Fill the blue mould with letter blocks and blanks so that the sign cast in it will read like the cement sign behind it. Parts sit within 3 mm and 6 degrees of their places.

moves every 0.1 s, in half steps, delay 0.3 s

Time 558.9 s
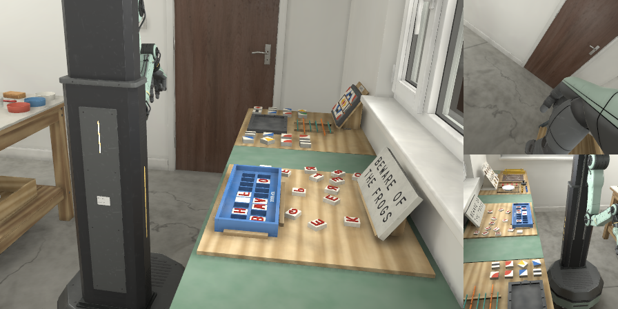C519 R413615777500600500516500599040t519515648i519597650m508552589r486549579e409610678

B500500500
B501500498
B500500495
B500500490
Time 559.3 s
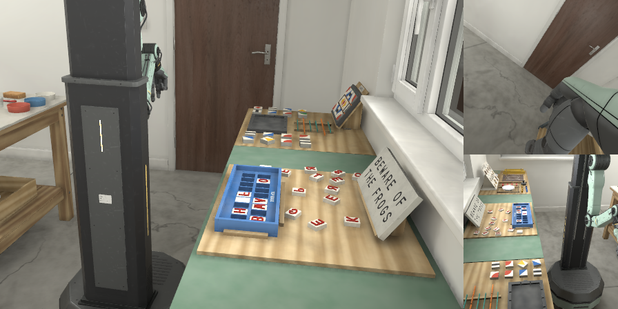C519 R413615779500600500516500599040t519515648i519597650m508552589r486549579e409610680

B501500485
B501500480
B500500475
B500500471
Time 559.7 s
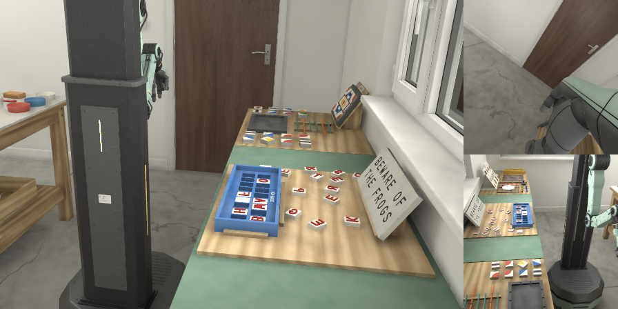C519 R415615779500600500518500598040t519515648i519597650m508552589r486549579e410610680

R502500499 B501500467
B501500463
B501500458
B502500454
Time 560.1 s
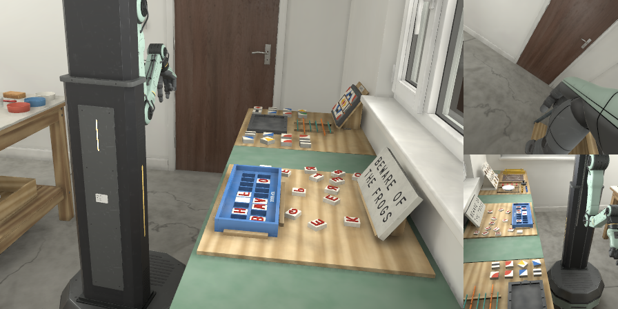C519 R425615778500600500525500597040t519515648i519597650m508552589r486549579e412610680

B502500451
B501500448
B501500445
B502500442
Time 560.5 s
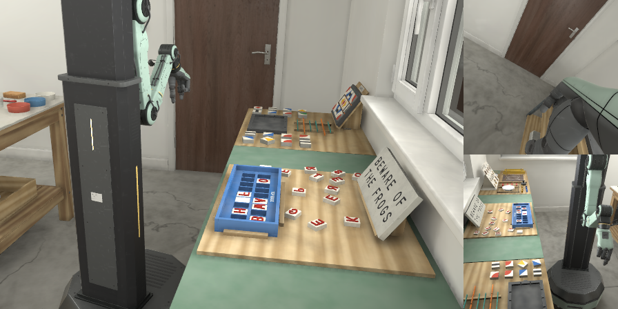C519 R443615775500600500537500593040t519515648i519597650m508552589r486549579e417610679

R502498499 B502500440
B502500437
B502500435
B502500434
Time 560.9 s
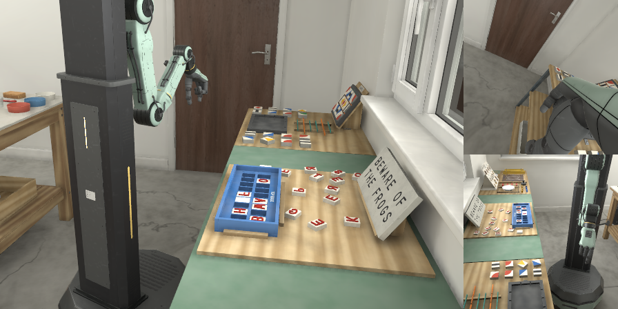C519 R464615767500600500552500585040t519515648i519597650m508552589r486549579e423610678

B502500433
B502500432
B502500431
B502500430
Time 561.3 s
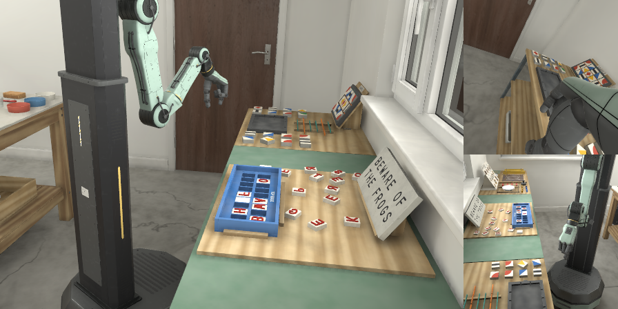C519 R488615753500600500568500573040t519515648i519597650m508552589r486549579e430610674

B502500430
B502500431
B502500432
B502500433
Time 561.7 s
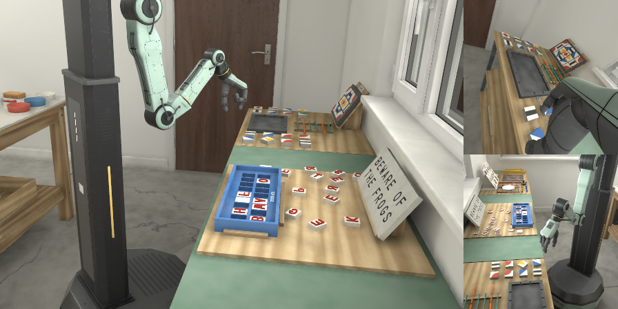C519 R510615734500600500582500557040t519515648i519597650m508552589r486549579e436610669

B502500434
B502500436
B502500438
B501500440
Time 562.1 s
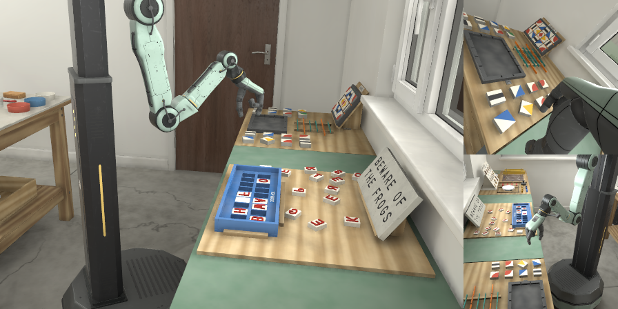C519 R527615710500600500593500538040t519515648i519597650m508552589r486549579e441610662

B501500443
B502500446
B502500449
B501500452
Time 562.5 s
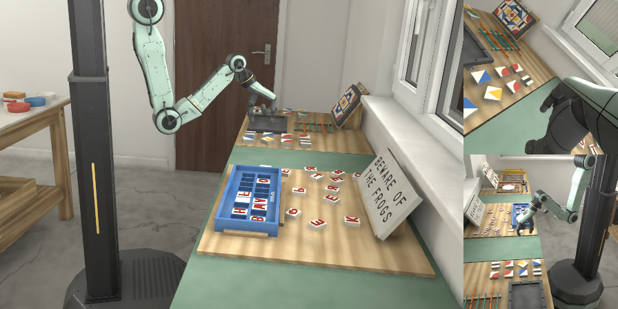C519 R538615686500600500598500519040t519515648i519597650m508552589r486549579e444610656

B501500456
R498500501 B501500461
B501500464
B501500468
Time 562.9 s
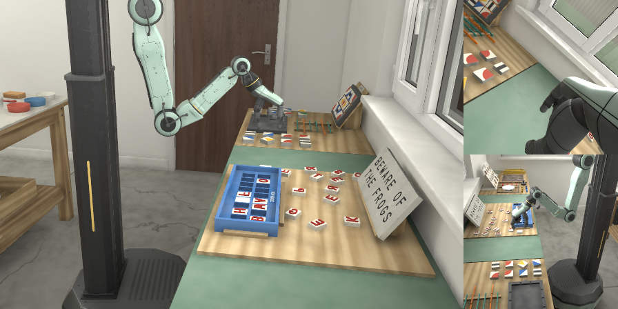C519 R543615665500600500600500503040t519515648i519597650m508552589r486549579e446610650

B501500473
B501500478
B501500482
R499500503 B501500486
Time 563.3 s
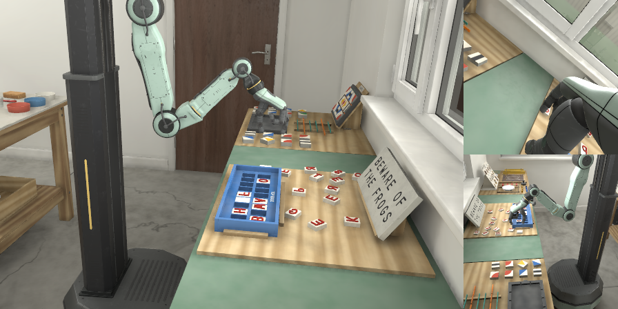C519 R545615649500600500600500492040t519515648i519597650m508552589r486549579e446610646

B500500491
R501500502
hold
hold
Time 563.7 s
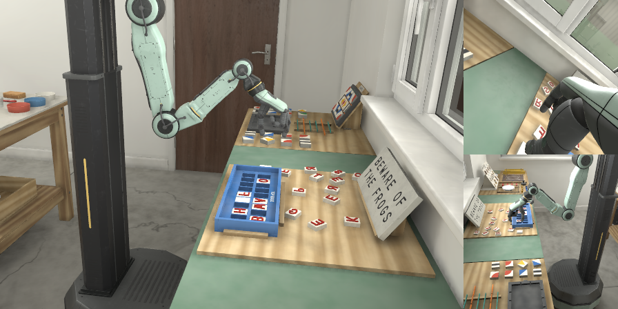C519 R545615642500600500599500486040t519515648i519597650m508552589r486549579e446610644

hold
R504512494500504500500
R507528486500508500500
R516548468499516498500
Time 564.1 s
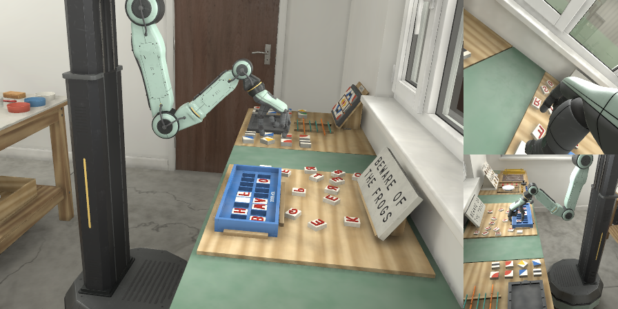C519 R545615641500600500599500485040t519515648i519597650m508552589r486549579e446610643

R528564451499526498500
R534570442499530498500
R535570439498528496500
R528562451498522496500
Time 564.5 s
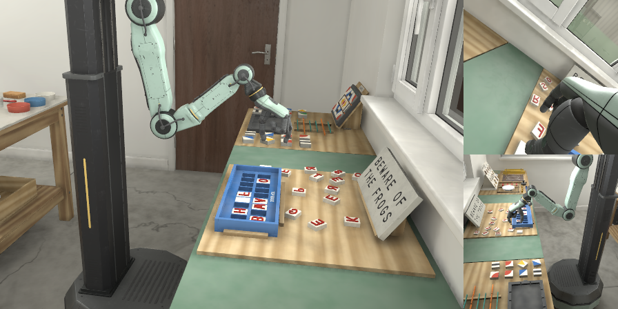C519 R547621637500600500598500479040t519515648i519597650m508552589r486549579e444610643

R518548467498516496500
R508526483
hold
R500500500
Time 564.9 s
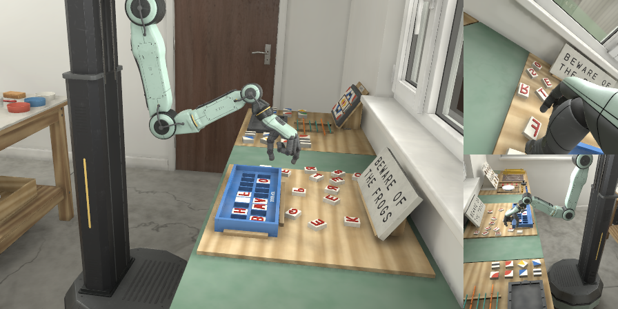C519 R554636625501600500592499460040t519515648i519597650m508552589r486549579e444610642

hold
R500504500t500502500i500498500
R500518500t500505500i500495500
R500532500t500509500i500492500
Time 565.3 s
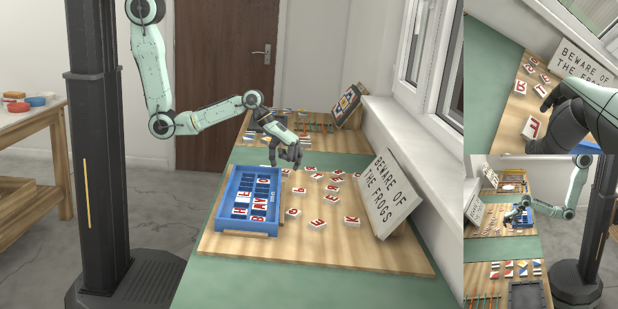C519 R555639623502600499590498457040t519515648i519597650m508552589r486549579e444610642

R501524502t500511500i500490500
Rt500510500i500490500
R500500500t500502500i500495500
Rt500499500i500498500
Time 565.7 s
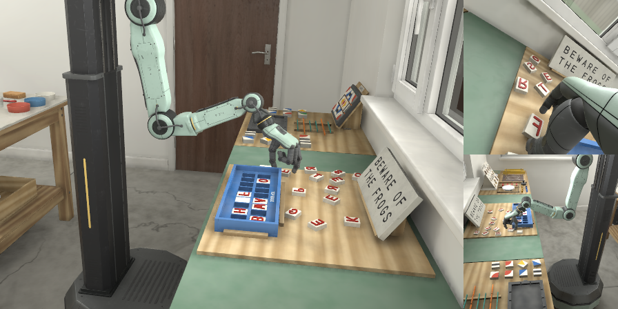C519 R555643623502600499590498457033t519520649i519592650m508552589r486549579e443611642

Rt501503499i501495499m500500499r500500499
R497494499t501508498i501491498m500500496r500500496
R493460494498498501500t501509498i501491498
R484426485497494499500t500510498i501490498m500500496r500500496
R464420466495484498500m500500496r500500497
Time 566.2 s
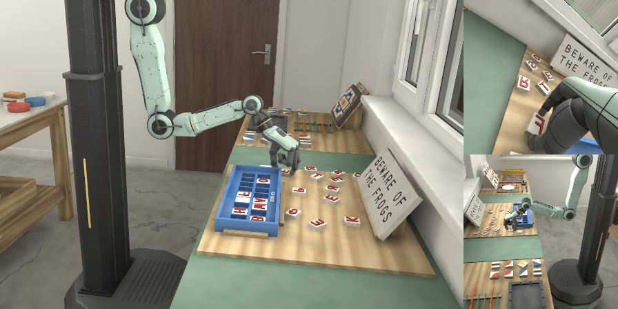C519 R555644623502600499590498457025t519525649i520585650m508552589r486549579e442611642

R446438446490474498500m500500496r500500497
R434482436490468498500t501510499m500500496r500501497
R432522435489468496500
R445544449492476497500m500500496r500501497
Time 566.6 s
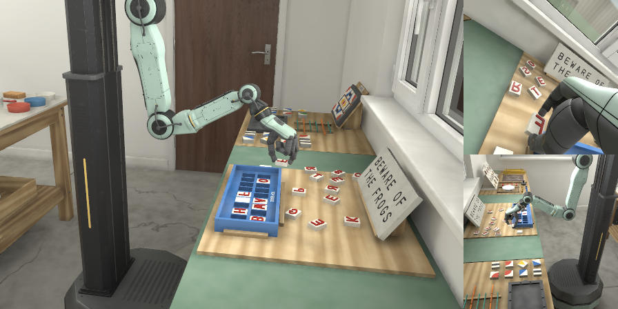C519 R551632619503600497593496462023t519526648i520584650m508552583r486549574e442611642

R465544468495484498500
R484528485m500501497r500501497
R496510495
hold
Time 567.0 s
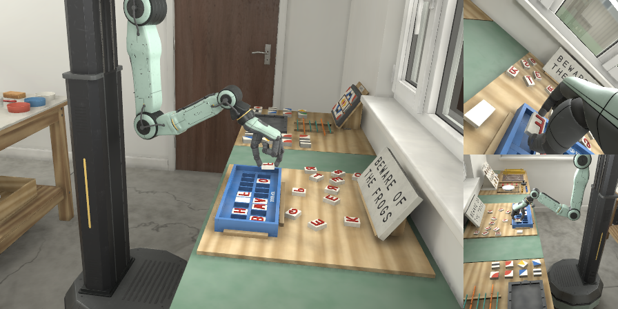C519 R537633606507599491598491484023t519526649i520584650m509553579r486550571e430612644

hold
R500506500499500498500
R500512500499498498500
R497510504
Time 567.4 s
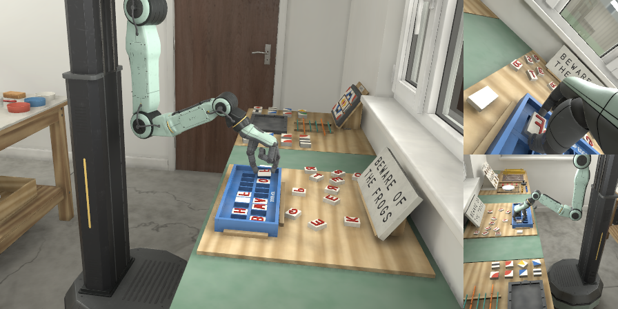C519 R535637604508599490599491488024t519526649i520584650m509554576r486551568e427612645

R494506507
R498506501509500505500
R504506494518500509500
R504506494513500509500
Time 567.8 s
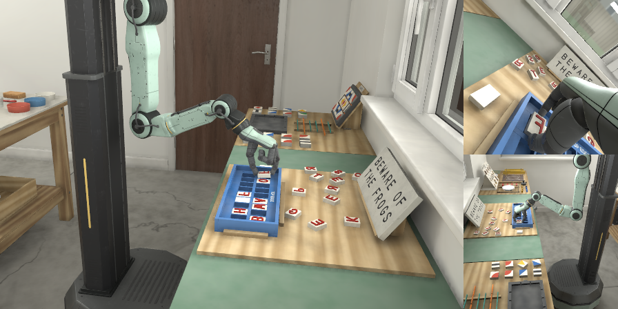C519 R535639605509599489599490489024t519526649i520584650m509554576r486551568e426611645

hold
hold
hold
R502500499502500499500t501507499i501492499r500501500
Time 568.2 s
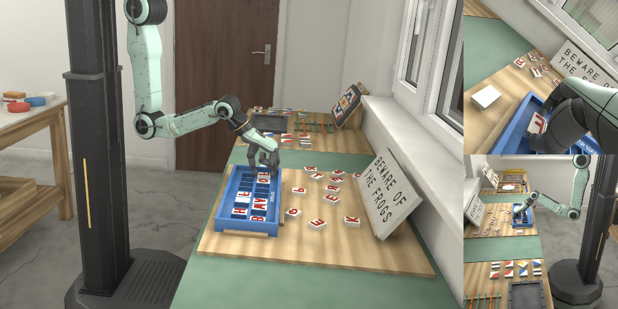C519 R535640604504600498599496488023t519527649i520585650m509554576r486551568e430612643

R502500499503500501500t500502500i500497500r500501500
R501498497t500499500i500501500r500499500
Rr500499500
Ri500501500
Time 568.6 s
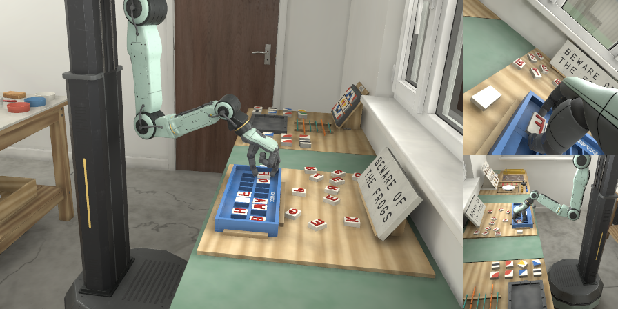C519 R535640604504600499599496488024t519526649i520585650m509554576r486552568e431612643

R500498500t500499500i500501500
R500492500t500497500i500503500
R502482499500498500500t500495500i500505500m500499504r500499503
R510474498500492500500m500499508r500499506
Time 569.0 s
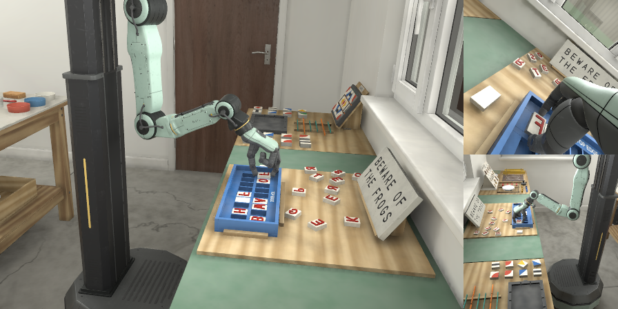C519 R535640604503600499599497488026t519525649i519587650m509554576r486551568e432612643

R522470494498482501500t500498500m500498509r500499506
R551470487496464500500m499500507r500499507
R578476478494450501500m499501505r500499506
R592484474491444500500
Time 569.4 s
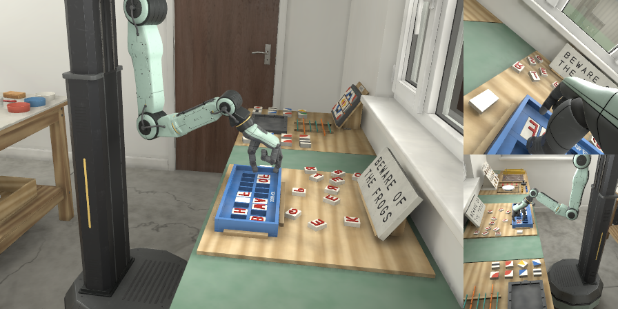C519 R537635604504600499600496493032t519520649i519591650m509552582r486550572e434611641

R595492473492442497500m500500502r500500502
R590496475494444496500
R580500478494450496500m500500501
R575502480494456496500
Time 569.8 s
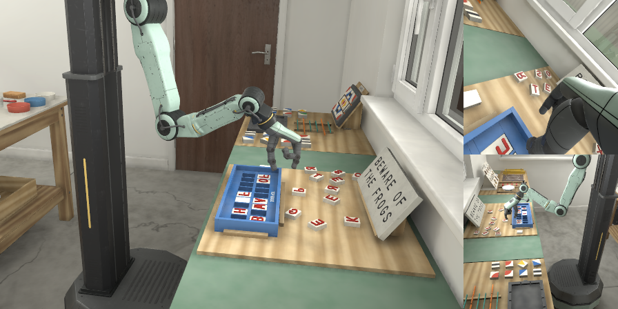C519 R554631599504600494595498531033t519520649i520592650m508553588r487548579e453608630

R568506481496460495500
R557510484497464495500
R549516486497470495500
R546518485496474497500
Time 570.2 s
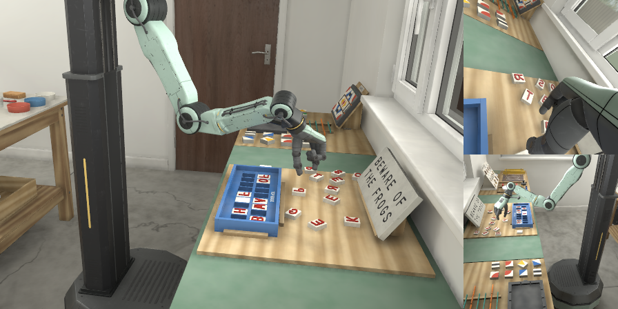C519 R572631594509599492577498564033t519520649i520592650m508552589r486549579e473598618

R547516487496474497500
R543518488496474495500
R535520490498478496500
R529520491498482496500
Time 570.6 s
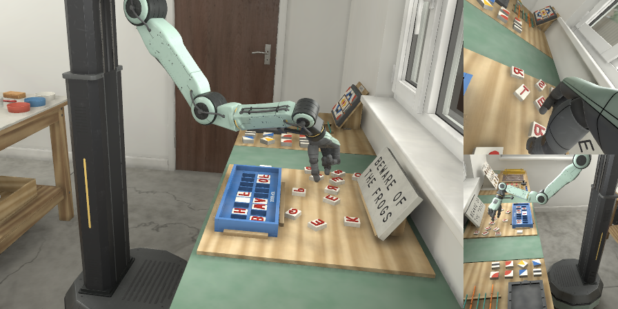C519 R583635590513599493560498580033t519520649i520592650m508552589r486549579e487587610

R517512494499488498500
hold
R500500500
hold
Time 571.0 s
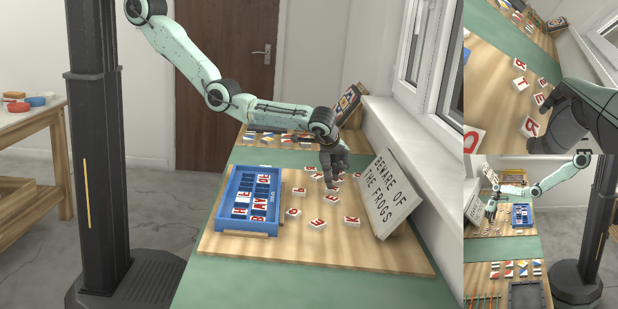C519 R591639588516599494546498589033t519520649i520592650m508552589r486549579e498574605

R500502500t500501500i500498500
R500516500t500505500i500495500
R498534501t500508500i500492500
R498528501t500510500i500490500
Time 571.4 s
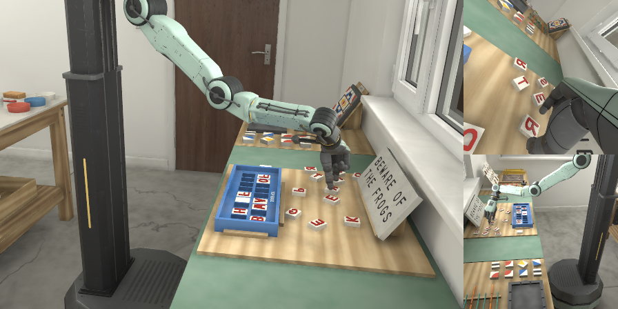C519 R591639588516599494545498589033t519520649i520592650m508552589r486549579e499572604

R500510500499500498500t500511500
Rt500504500i500494500
Rt500499500i500498500
Rt501502499i501494499m500500499r500500499
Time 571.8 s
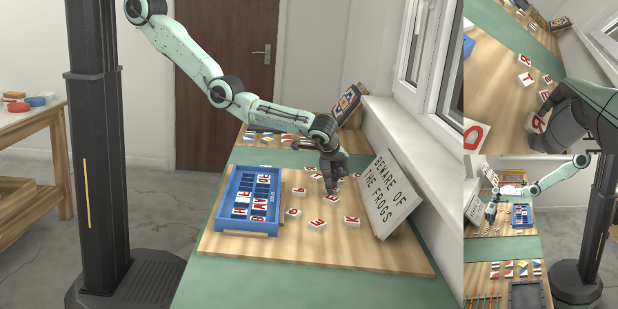C519 R591645588516599494545498589019t519529649i520583650m508552589r486549579e500571604

Rt501508498i501491498m500500496r500500497
R497484499500506500500t501511497i501490497r500500496
R494466496500512500500t501510498m500500496
R489462492500522500500t501511498i502489498m500500496r500500497
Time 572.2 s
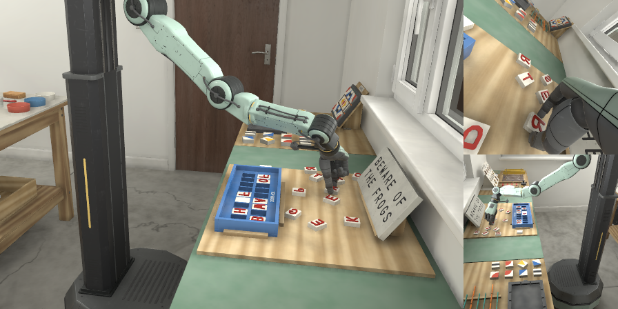C519 R591645588517598494545498589017t519530649i520580650m508552588r486549579e499572604

R486466489503532501500m500500496r500500497
R483470488503536501500m500500496r500500497
R478470486502542499500m500500496r500501497
R473476484502552499500
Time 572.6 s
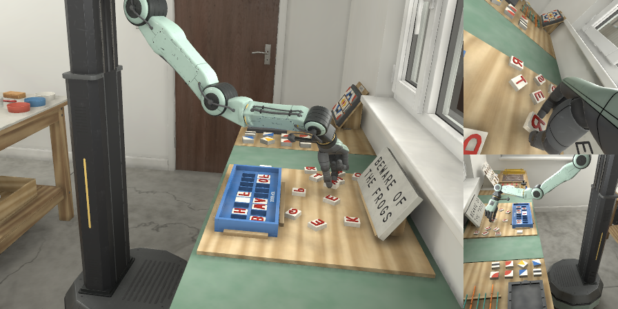C519 R589638587516598492556498583015t520531649i521579650m508553583r487549574e495578606

R469480481502558499500m500501497r500501497
R464486480502566499500
R457496478502574499500m500501498r500501497
R451502481502574499500
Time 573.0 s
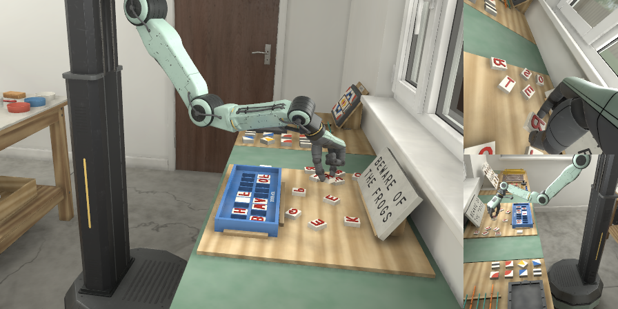C519 R584632583512599489582496557016t520531649i521579651m508553578r486550571e484589611

R449500482501574497500
R445500486501574497500
R439502489501572497500
R435502489499572498500
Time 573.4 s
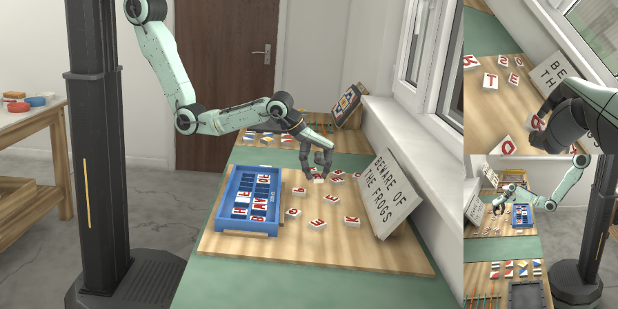C519 R574631579506599486600494506016t520531649i521579651m508554576r486551568e471599620

R430502491499574498500
R425502496500574500500
R417502497498576501500
R411502498498578501500
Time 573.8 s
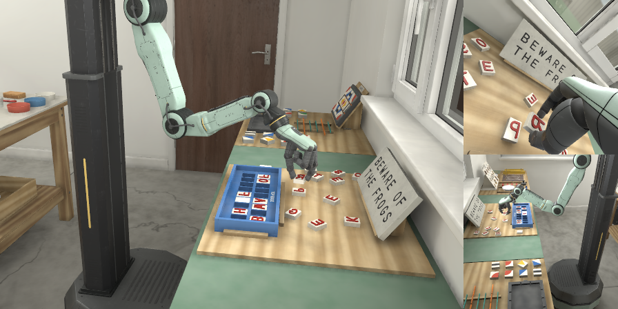C519 R560630576501599485587492451016t520531649i521579651m508554576r486551567e459606629

R407504500497576499500
R406510502498576501500
R404520503498576501500
R418528504499566503500
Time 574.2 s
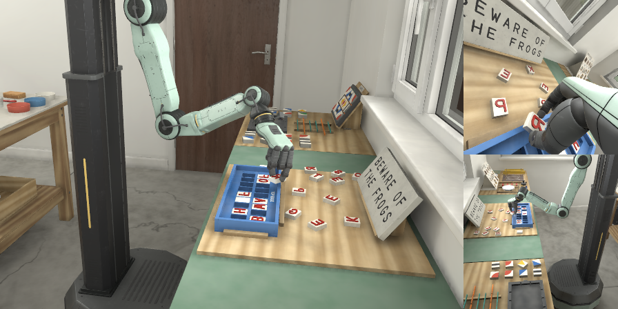C519 R540630575495599486545490411016t520531649i521579651m508554576r486551567e452609635

R439530502499546503500
R465522501500526504500
R487512500500512504500
R498504501
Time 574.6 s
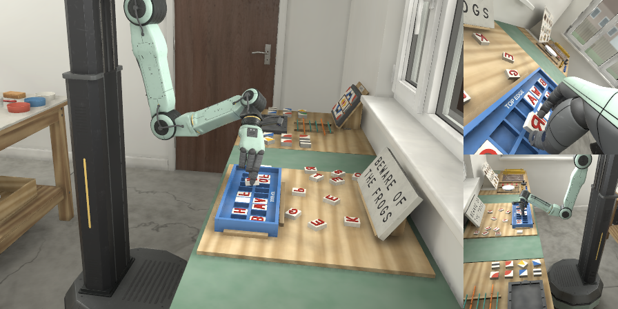C519 R521635576491599489495488401016t520531649i521579651m508554576r486551567e447610638

hold
hold
R500506500
R500514500498502501500
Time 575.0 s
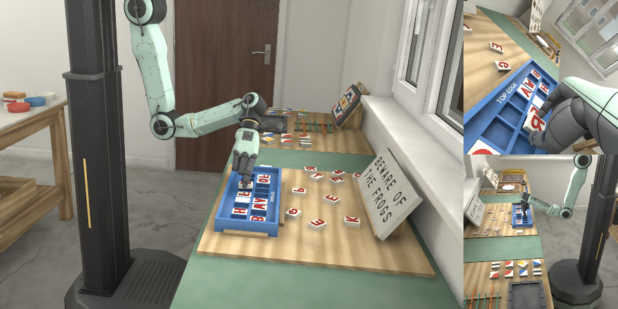C519 R518637576489599489487488402016t520531649i521579651m508554576r486551567e446610638

R497512504
R496506506503502501500
R499504503512500506500
R504504494518500509500
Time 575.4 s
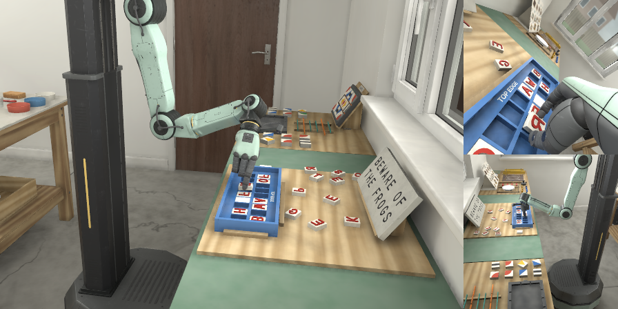C519 R518639576488599489486487402016t520531649i521579651m508554576r486551567e446610638

R502504495514500507500
hold
R499500503
hold
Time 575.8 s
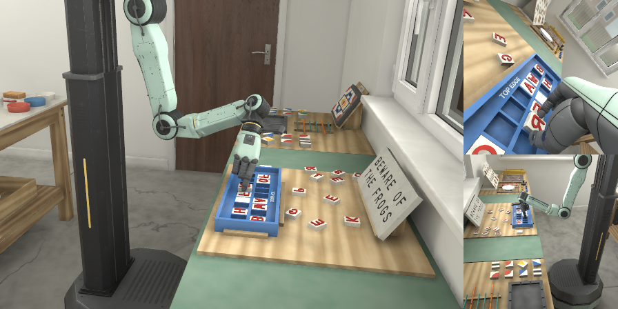C519 R518640576484599497486495401016t520532649i521580651m508554576r486551567e449609637

Rt502508499i501491498r500501500
R502502499501500502500t500503499i500497499
Rt500499500i500501500r500499500
R501500497r500499500
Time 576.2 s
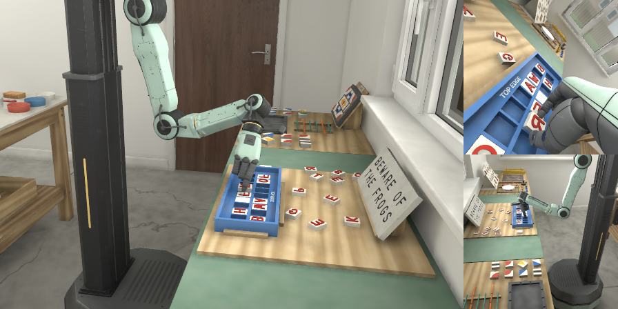C519 R518640576483599498486496401016t520532649i521580651m508554576r486551567e450609636

Ri500501500
Rt500499500i500502500
Rt500498500i500504500
R500492500t500494500i499510500m500499504r500499504
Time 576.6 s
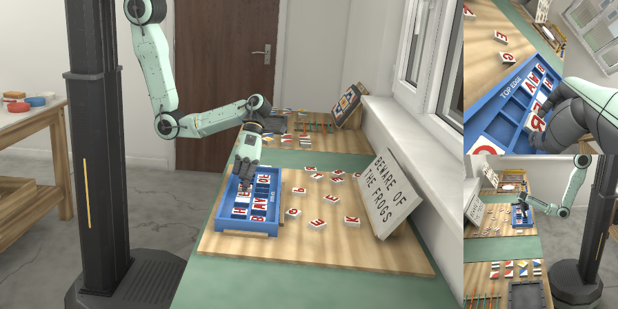C519 R518640576483598499486496401018t520530649i521580650m508554576r486550567e451609636

R502482499t500491500i499514500m500500507r500499506
R510478502502496499500i499514500m500500507r500499506
R522476509502490499500t500497500i499504500m500500507r500499507
R551478524499478498500i500498500m500499506r500499506
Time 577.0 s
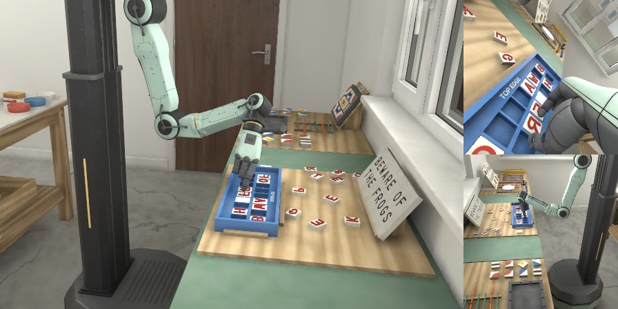C519 R518639576483598499486496401025t519526649i520586650m508553578r487550570e451609636

R582482537500468496500m500499505
R601490545500464496500r500500502
R608496546502462495500
R609500548502462495500
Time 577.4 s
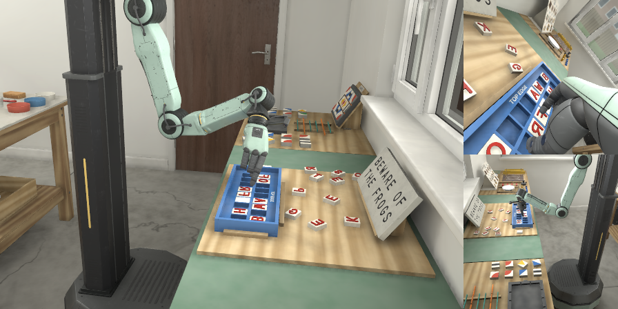C519 R526634580484599497498497400033t519521649i519593650m508553587r487548578e454608636

R609500548502462495500
R609500548503460492500
R611500547503460492500
R610500545504462494500
